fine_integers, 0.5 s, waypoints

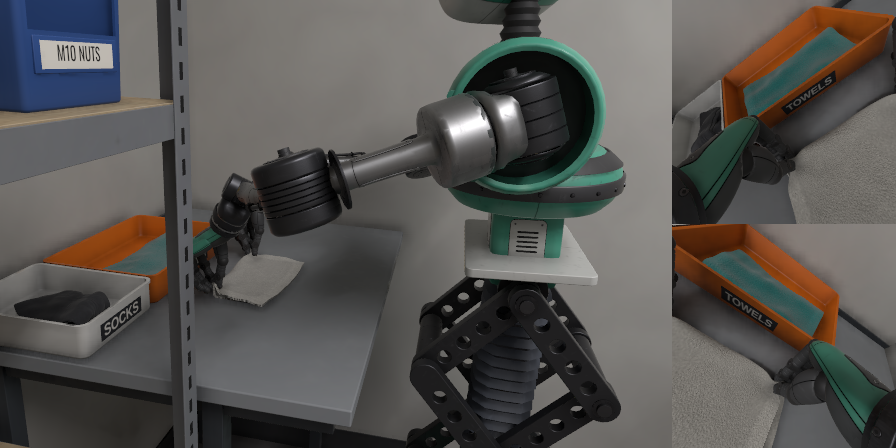R 549 -204 25, -11 11 -99, 99 4 -11, 0, tips 15 38 126, 21 53 126, 4 49 126, -13 47 122, -28 49 109. L 548 6 27, -11 -11 -99, -99 2 11, 0, tips 16 -36 125, 22 -50 126, 5 -48 125, -12 -47 122, -28 -49 110. Base. Camera 106 942 470, 20 -94 -29, -97 -22 5
54884,-20407,2489,-20742,-21425,-30,0,1542,3845,12563,2091,5251,12615,400,4889,12580,-1266,4722,12161,-2791,4908,10938,54805,623,2726,20897,-21287,47,0,1630,-3650,12513,2159,-5036,12569,526,-4834,12549,-1233,-4666,12192,-2775,-4945,10959,0,0,0

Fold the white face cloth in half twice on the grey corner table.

54998,-20385,2551,-20745,-21425,-37,4531,1514,1652,12445,2092,7587,12643,368,7628,12570,-1298,7679,12150,-2754,7695,10973,54820,618,2692,20902,-21285,51,4549,1503,-1516,12428,2053,-7618,12496,375,-7540,12461,-1242,-7370,12170,-2806,-7525,10979,-3,1,2
